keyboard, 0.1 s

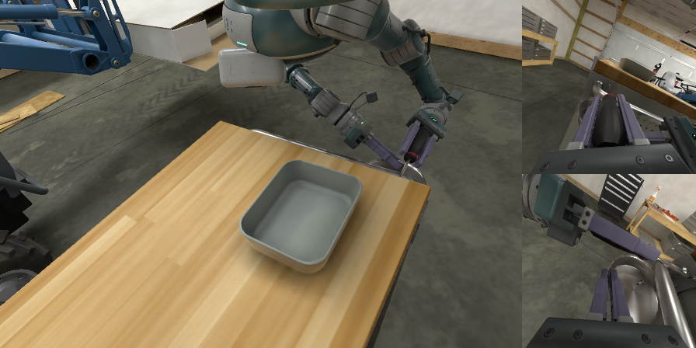R 259 552 563, 68 50 -54, -42 -35 -84, 5. L 270 494 522, -57 0 -82, -70 -52 48, 32. Camera 1395, -9 69 72, 99 14 0

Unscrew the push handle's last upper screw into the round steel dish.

R> x4 L> s1 k7 l10 x32
